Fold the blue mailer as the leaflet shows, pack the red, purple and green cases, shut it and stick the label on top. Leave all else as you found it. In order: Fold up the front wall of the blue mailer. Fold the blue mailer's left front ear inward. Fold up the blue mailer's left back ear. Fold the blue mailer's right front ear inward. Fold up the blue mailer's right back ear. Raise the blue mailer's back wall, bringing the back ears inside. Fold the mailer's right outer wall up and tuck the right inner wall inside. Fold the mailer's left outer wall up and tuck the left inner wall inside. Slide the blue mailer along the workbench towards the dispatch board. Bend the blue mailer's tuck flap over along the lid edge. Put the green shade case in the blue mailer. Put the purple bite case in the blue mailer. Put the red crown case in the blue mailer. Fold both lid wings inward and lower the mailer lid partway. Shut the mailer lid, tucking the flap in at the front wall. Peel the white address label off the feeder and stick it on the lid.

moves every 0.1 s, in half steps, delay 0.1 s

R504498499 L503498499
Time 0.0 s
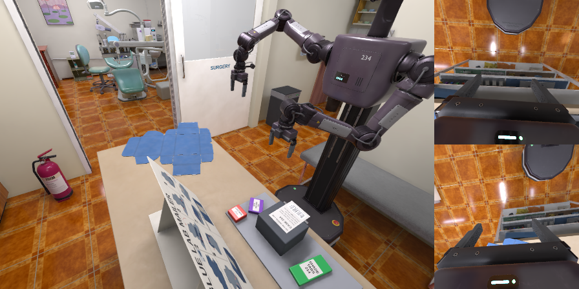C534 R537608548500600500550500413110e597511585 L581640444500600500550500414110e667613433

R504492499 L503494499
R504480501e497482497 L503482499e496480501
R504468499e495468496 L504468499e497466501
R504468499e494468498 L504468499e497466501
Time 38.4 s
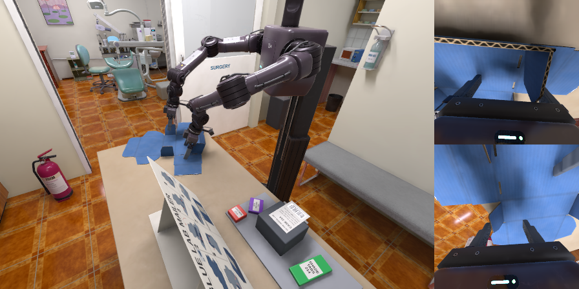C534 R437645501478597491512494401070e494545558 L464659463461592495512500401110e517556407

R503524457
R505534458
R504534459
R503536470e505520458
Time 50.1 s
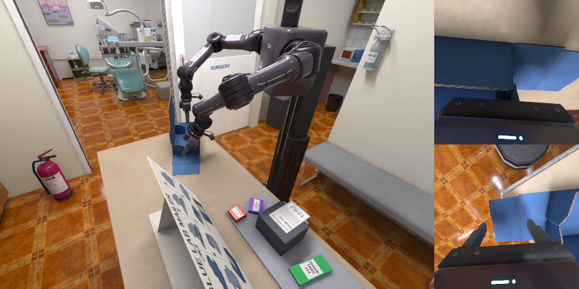C534 R459651538500600495512495401090e502542587 L462658457450586494512500401002e519554402

R481446454504500528460
R478444445505500531460
R478460443504500528460e488484479
R479476441500500525460e484488472
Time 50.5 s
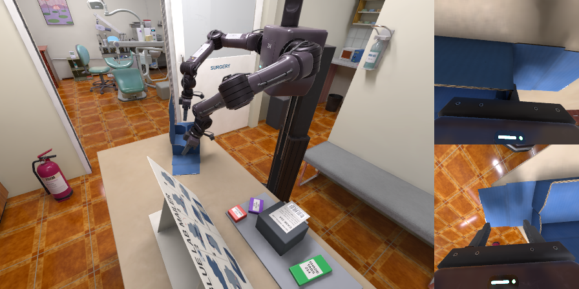C534 R454640527479598497513500401057e502538586 L462658457450586494512500401002e519554402

R481490441498500520460
R485498441498500518460
R485500443498500518461
R487506454497500516500
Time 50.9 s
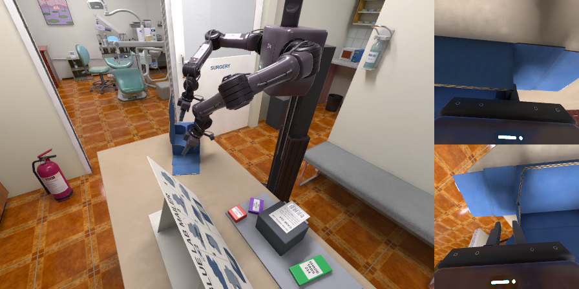C534 R450639514464593496513500401010e498539578 L462658457450586494512500401002e519554402

R493512470497500510500
R496518486498500506500
R499520496 L503514499499500502511
R500514500 L503510499
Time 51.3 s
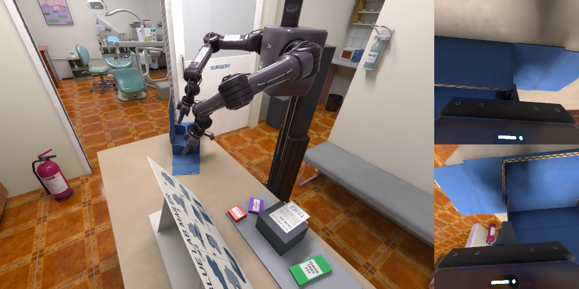C534 R449642510459591495512500401000e498541576 L462658457450586494512500401002e519554402

L503506499
R496502501
R494500500501500498500 L503504499
hold
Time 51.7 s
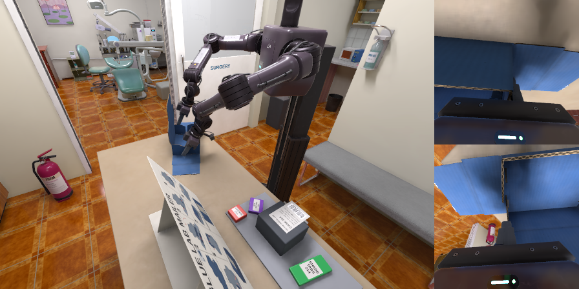C534 R448642509459591494512499401000e498542576 L462658457450586494512500401013e519554402

hold
hold
R502504501 L503504499499500502487
R500502500
hold
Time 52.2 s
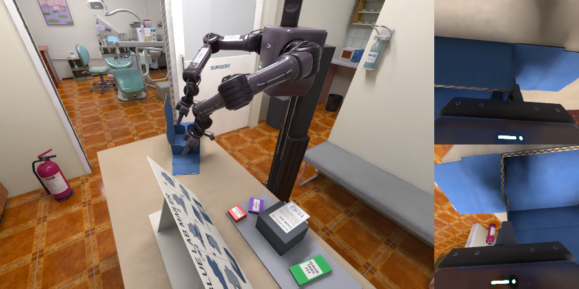C534 R448642509460591495512500401000e497542575 L462658457450586494512500401013e520554402

R500504500
L503510499
R503500503501500496540 L503514499
R513480511502500486540e498482499
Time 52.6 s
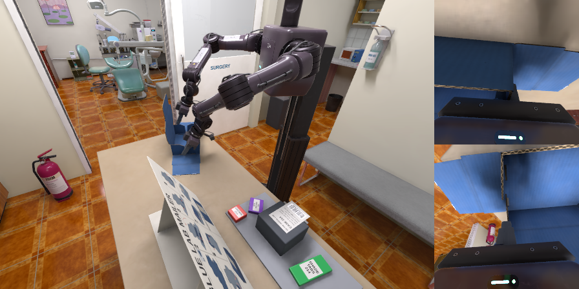C534 R448642509460592495512500401000e497542575 L462658457450586494512500401002e520554402

R522460522502500473540e500468506
R523460541503500471540
R521476559505500472540
R520494576504500474540
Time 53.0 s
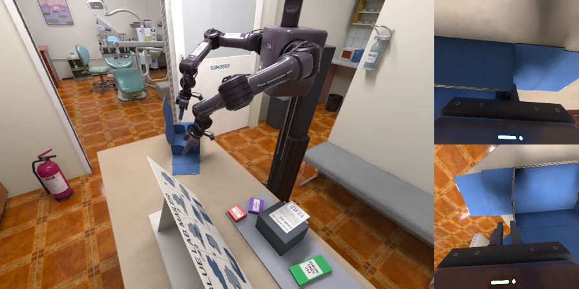C534 R452635518479598497512500401029e499536579 L462658457450586494512500401002e520554402

R518506583501500477540
R514526574500500481540
R513546559497500482532e504516514
R508566540497500484500e499524496
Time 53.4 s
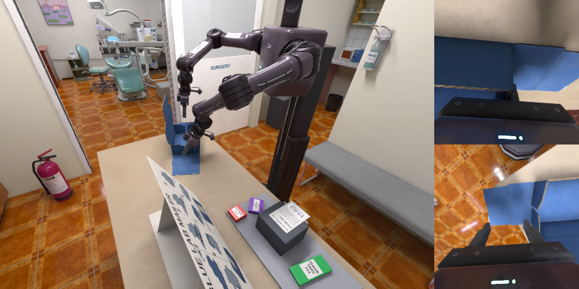C534 R455641534495600497512498401087e502538586 L462658457450586494512500401002e520554402

R504574527495500488500
R504548514
R503516505498500499500
hold
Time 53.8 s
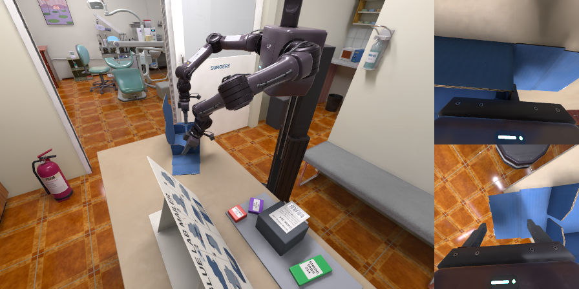C534 R456651538500600494512494401090e502543586 L462658457450586494512500401002e520554402

hold
R501498498
hold
hold
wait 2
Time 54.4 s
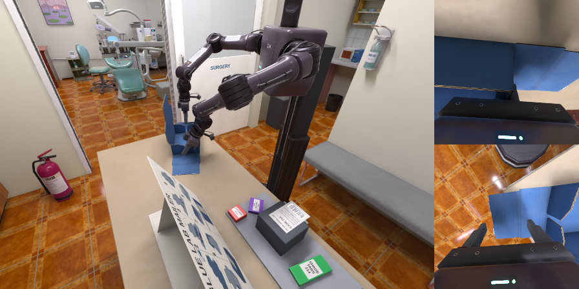C534 R456651538500600494512494401090e502543586 L462658457450586494512500401002e520554402

R503500497
hold
R501500498
hold
hold
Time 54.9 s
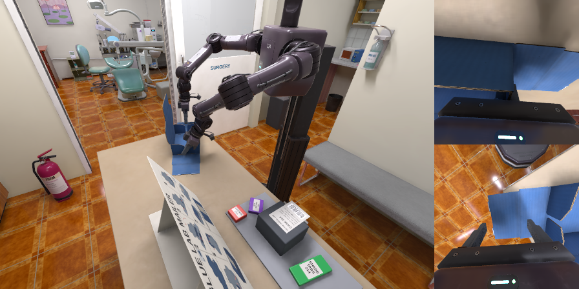C534 R456651538500600494512494401090e502543586 L462658457450586494512500401002e520554402

R503526499
R502550501 L501514496
R502544501 L501514498
R503524499 L499514497
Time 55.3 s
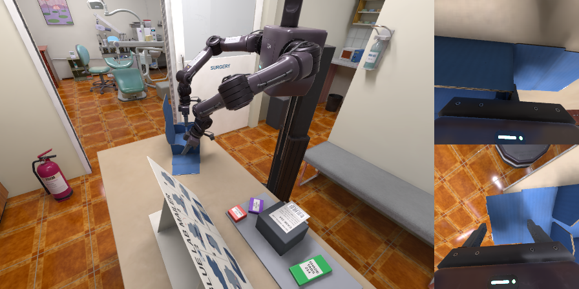C534 R456659538500600494512494401090e501547584 L462658458450586494512500401002e520554402

R502508492
R502500486
R502498482
R501498484
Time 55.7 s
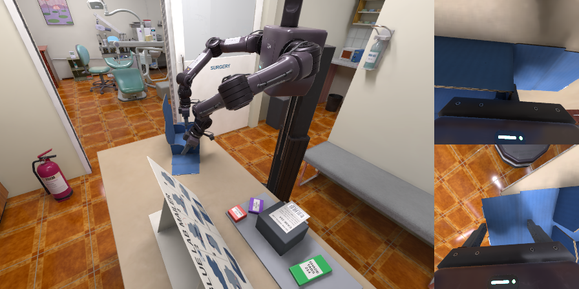C534 R457660536500600494512494401090e501548583 L461658458450586494512500401002e519554402

R501490484
R502482482 L503514499500500500500
R502474482
R502468480e495482496
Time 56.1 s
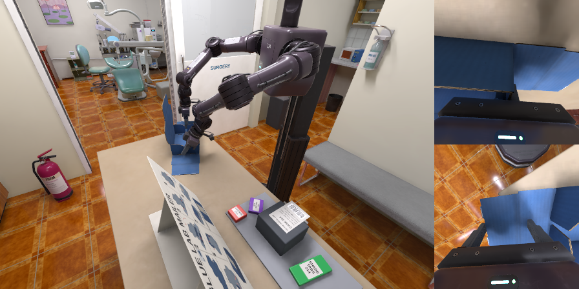C534 R457657536500600496512496401091e501547582 L461658457449586494512500401002e520554402

R503464476
R503462470
R505462464
R505464458
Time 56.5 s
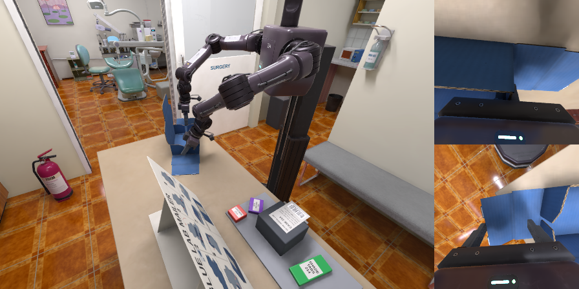C534 R457649532500600496512496401091e500542582 L461658457449586494512500401002e520554402

R506472454
R506480449
R506488447
R506494456
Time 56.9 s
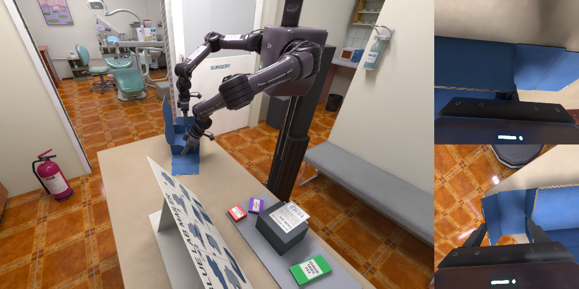C534 R458644522500600496512496401090e498541578 L461658457449586494512500401002e520554402

R504496474
R503498499498500499470
R497500535499500504500e509492524
R493500569499500508500e518490548
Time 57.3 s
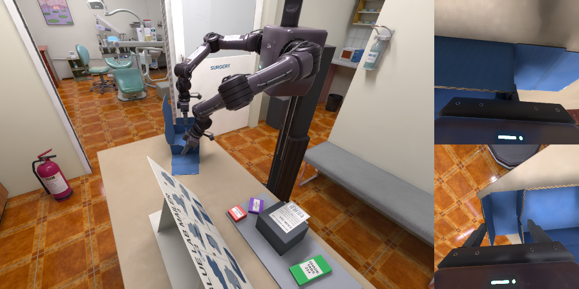C534 R458643522499600495512495401083e499540579 L461658457449586494512500401002e520554402

R491500587501500511500e531490562
R488500591500500513500e531494560
R482506591501500517500e538498560
R479512594502500521500e542498560
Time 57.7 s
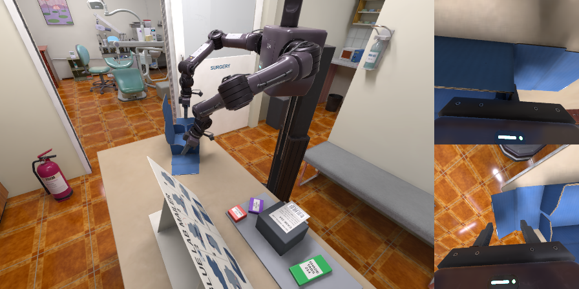C534 R455644542489599496512497401060e506539593 L461658458449586494512500401002e520555402

R477510587503502524500
R480508576502502521500
R489508549500500513500
R494504525
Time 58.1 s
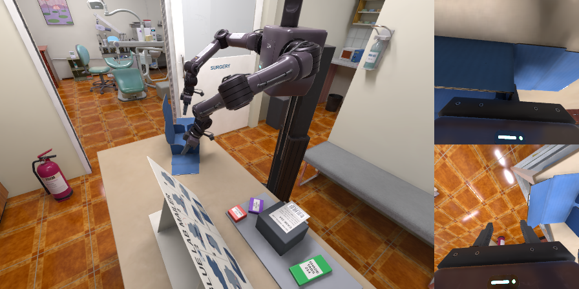C534 R450646559474597496512499401060e515539604 L461658458449586494512500401002e520554402

hold
hold
hold
hold
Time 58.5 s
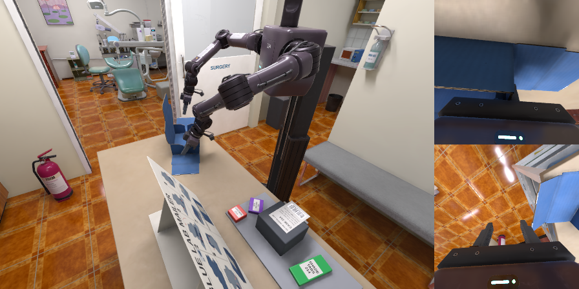C534 R450647560474596496512499401060e515539604 L461658458449586494512500401002e520554402

R503520499501500504500
R501542496499500510500
R502552494498502512500
R502546492501502511500
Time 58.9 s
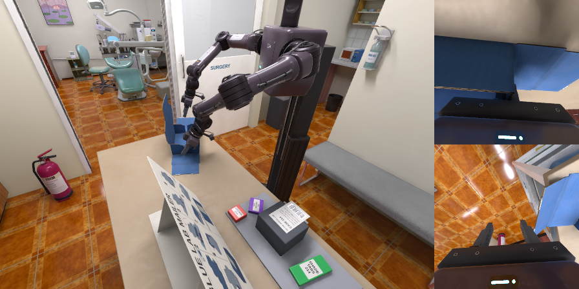C534 R450654559468595496511499401060e516543604 L461658458449586494512500401002e520554402

R504524482499500508500
R503500470500500506500e490500491
R505478464500500506500e492492493
R504466459499500508500e495490496
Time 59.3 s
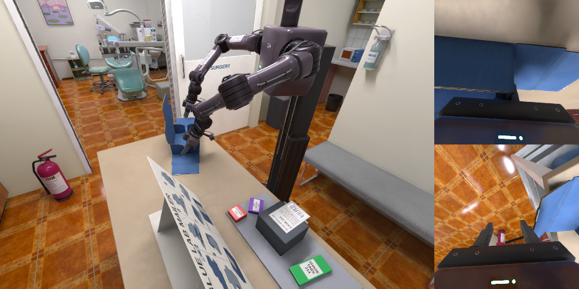C534 R451656554463593496511500401060e514544603 L461658458449586494512500401002e520554402

R507466452498500508500
R507470444
R506474441501500504500
R504472440500500506500
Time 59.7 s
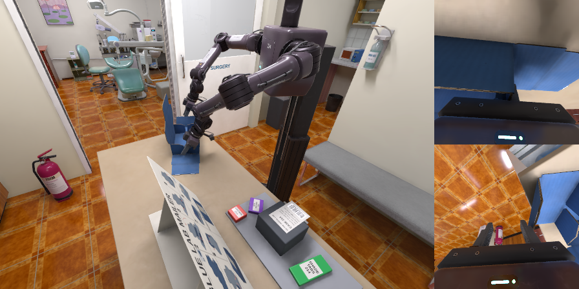C534 R452649543459591495511500401060e512543601 L461658458449586494512500401002e520554402

R507470446500498506500e481494479
R506464449499498508500e483488482
R506464449499500510500
R506468447498500512500
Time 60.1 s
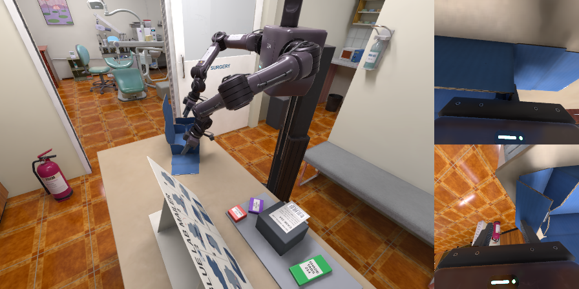C534 R453642533454589495512500401060e510542598 L461658458449586494511500401002e520554402

R507476444499500510500
R508484442499500508500
R506494441e471504453
R506502441499500502500
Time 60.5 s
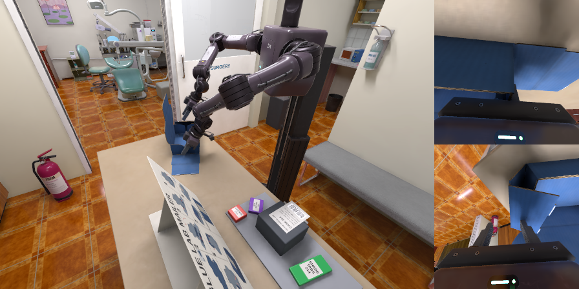C534 R455638519448585494511500401060e504542590 L461658458448585494512500401002e520554402

R506516447
R506530456
R505540472
R502548486
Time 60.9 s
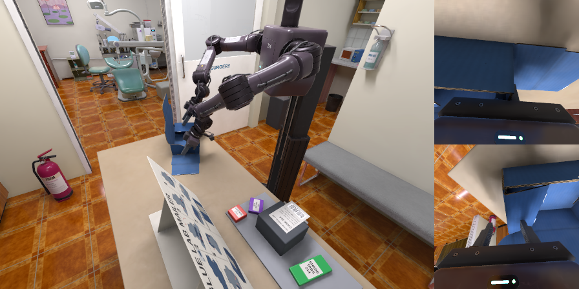C534 R456643510447585494511499401060e500547581 L461658458449586494512500401002e520554402

R499548496e494518479
R497544501502500501460
R496534505502500501460
R494528505500498500460
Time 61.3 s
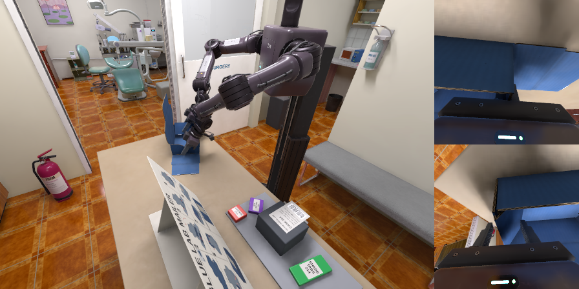C534 R455652509447585494511500401060e500551578 L461658458449586494512500401002e520554402

R492526504
R492524504
R494514505502502501460
R494510506502502501469
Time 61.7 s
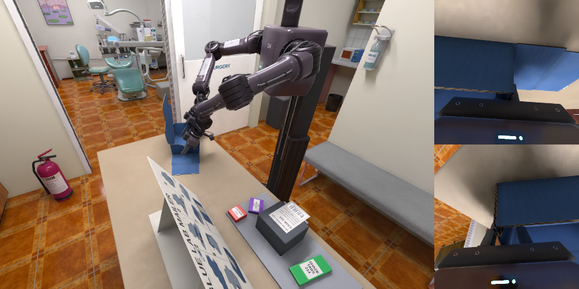C534 R455656509448585493512499401025e500553577 L461658458449586494512500401002e519555402

hold
hold
hold
hold
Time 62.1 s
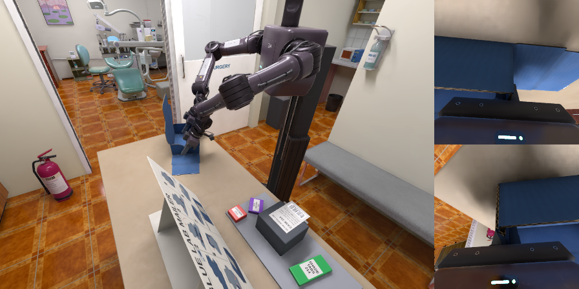C534 R454656510448585494512500401009e500553577 L461658458449586494512500401002e519555402

R498516499
R498524499
R498534499
R498540499500500500503
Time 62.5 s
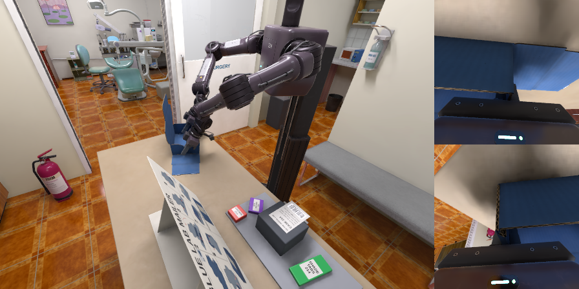C534 R454656510447585494511500401009e500554577 L461658458449586494512500401002e519555403

R498540499500500500500e498514487
R497534501e497508489
R497522501
R496510501
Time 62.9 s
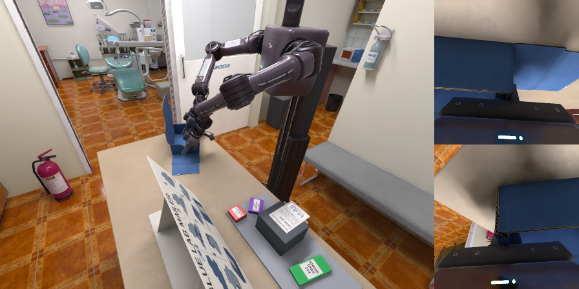C534 R455657509450586493512499401012e499553576 L461658458449586494512500401002e519555403

R496508501
hold
hold
R496512501501500504488
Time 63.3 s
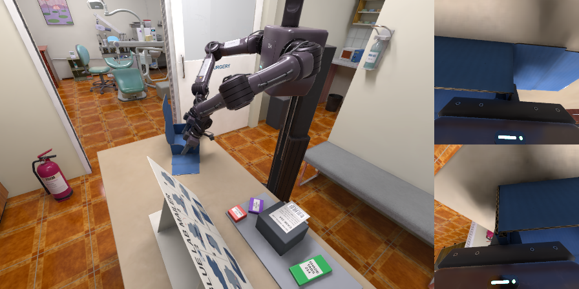C534 R454657509449586493512499401012e499553576 L461658458449586494512500401002e519555402

L505514497501500498518
R496514501
hold
hold
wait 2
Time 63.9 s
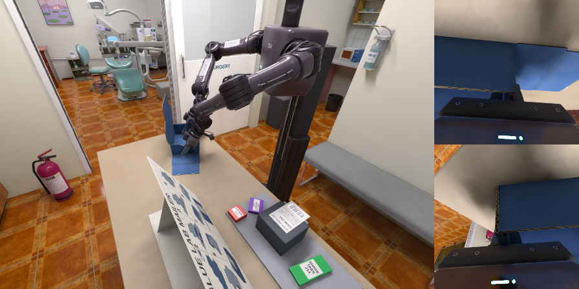C534 R454657509449586493512499401012e499553576 L461658458449586495512501401020e519555403

hold
hold
L502508492498500499500
L501482492497500495500
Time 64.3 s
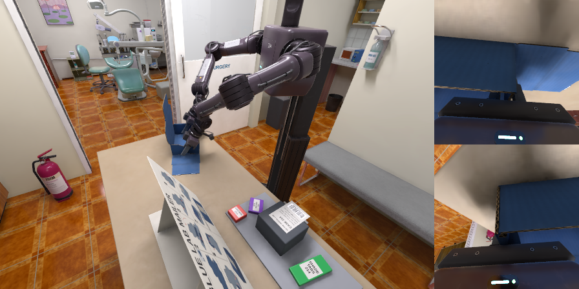C534 R454657509449586494512500401009e499553576 L461658458450586495512501401020e519555403

L497450491499502491500e499472491
L489426494502502488500e497458491
L492426493501500484540e497460491
L493434489503500478540e496464499
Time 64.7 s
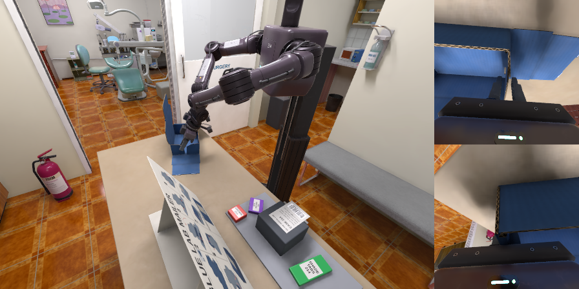C534 R454657509449586494512500401009e499553576 L460645456458591495511500401020e519547400

L495442482503500471540e496466501
L505454466503500471540e500468494
Re499510496 L516472449503500471540
L526490431502500473540
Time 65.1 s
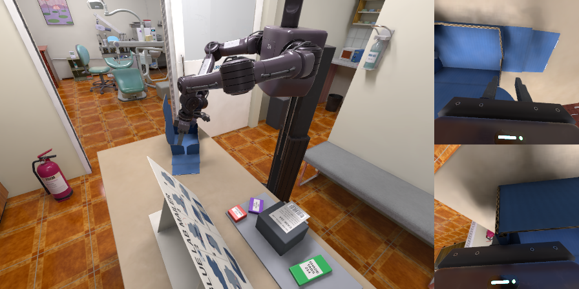C534 R454657509449586494512500401009e499553577 L461635449479598498511500401052e520540398

L531504422501500477538
L531530428504500480500
L523548442505500483500
L517568459507500485500
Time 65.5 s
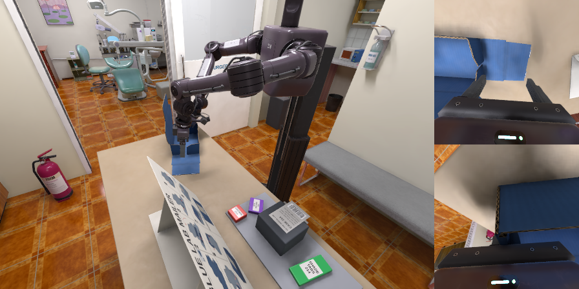C534 R454657509449586494512500401009e499553576 L467640434494600501511502401090e525541391

L510574474507500490500
L506550487
L503516497503500499500
hold
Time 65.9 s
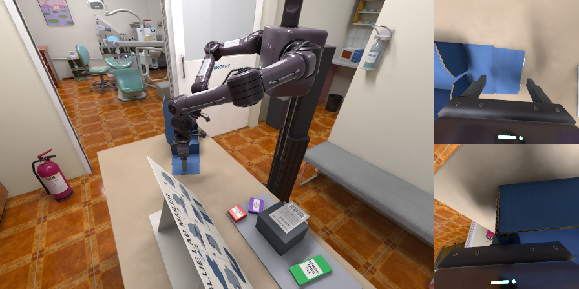C534 R454657509449586494512500401009e499553576 L469651430499600505511505401090e525547392

hold
hold
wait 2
L497500501
hold
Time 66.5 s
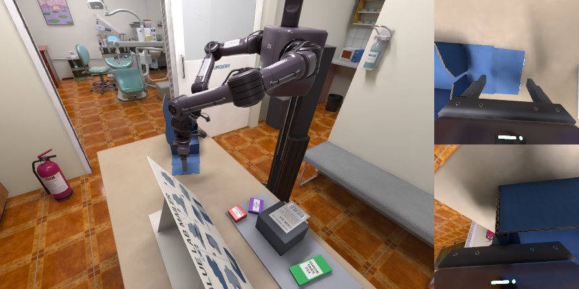C534 R454657509449586494512500401009e499553576 L469651430499600505511506401090e525547391

hold
hold
L500526500500498500500
L500550500
L502546501
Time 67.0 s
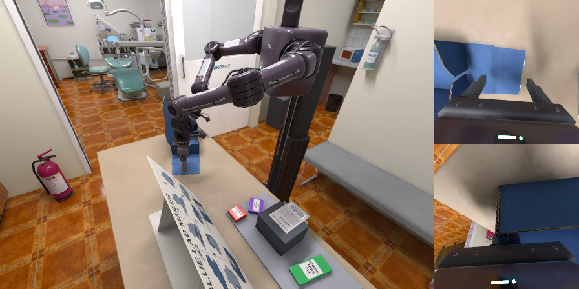C534 R454657509449586494512500401009e499553576 L469655430499600506512506401090e524550393

L501526503
L502512507
L500504513
L500502519
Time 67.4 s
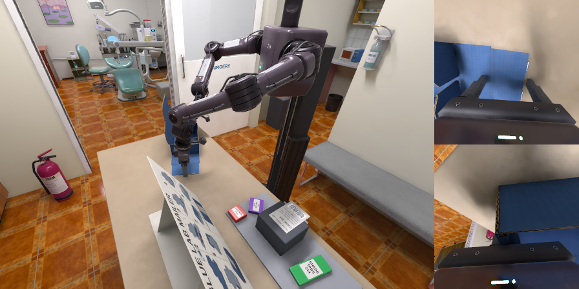C534 R454657509449586494512500401009e499553576 L469659430499600505512505401090e524552394

L498500525
R501514503 L498494520
L498484518
L498474518e496484501
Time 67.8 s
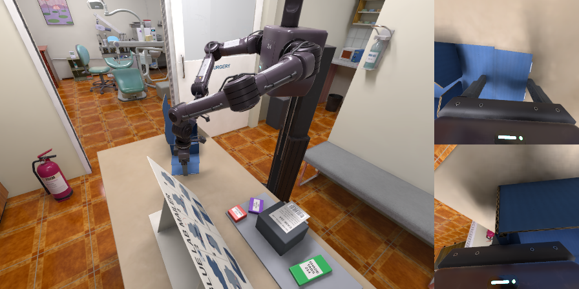C534 R454657510449586494512500401009e499553576 L468659432499600504512504401091e523552396

L500468521
L498464525504500501500
L499462529
L497462537
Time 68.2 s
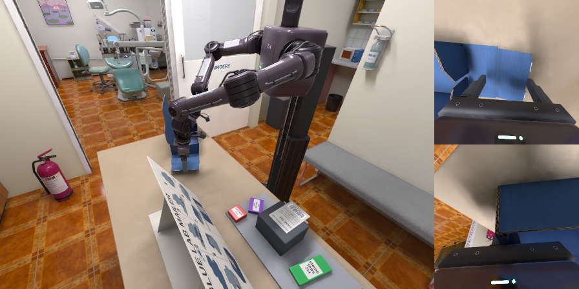C534 R454657510449586494512500401009e499553577 L468652434499600504513504401091e523548395

L497462543
L496468551
L496478553
L496488553
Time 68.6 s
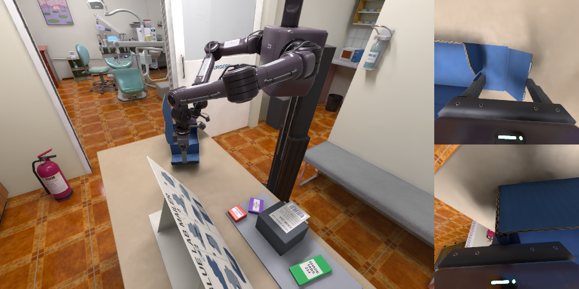C534 R454657510449586494512500401009e499553576 L467644441499600503513503401090e520545398

L497496549
L498502533
L502506507504500501470
L506506466503500505500e515494473
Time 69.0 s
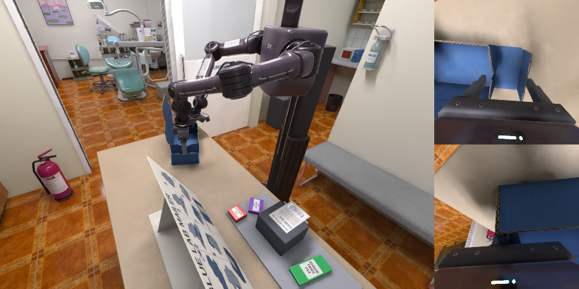C534 R454657510449586494512500401009e499553576 L466642449499600503513503401090e518545401

L510506430502500507500
L511504413501500511500
L508502408496500513500
L503504404495500517500
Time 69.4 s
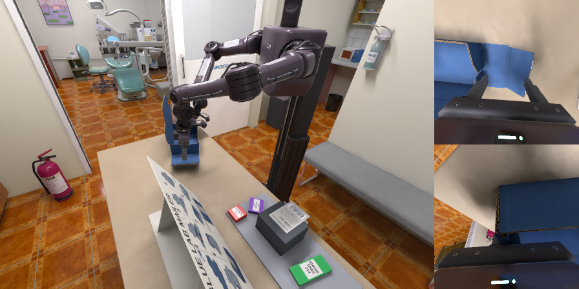C534 R454657510449586494512500401009e499553576 L468643434492600503512504401065e528544388

L499510403494500519500e552494449
L497512409493500521500
L496508421493498521500
L499506449496498513500
